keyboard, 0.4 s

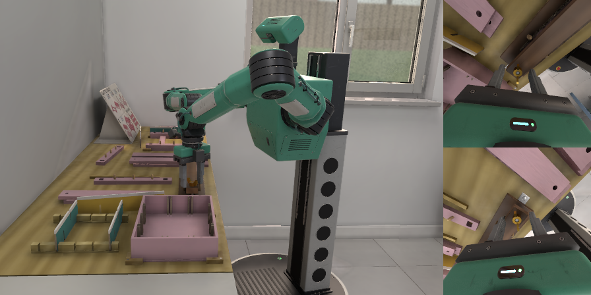R -106 431 1518, 0 100 0, 65 0 76, 53. L -81 431 1198, 0 100 0, 78 0 62, 53. Base. Camera 506, 1 25 97, 100 -4 0

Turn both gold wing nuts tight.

R> s1 x37 L> x36
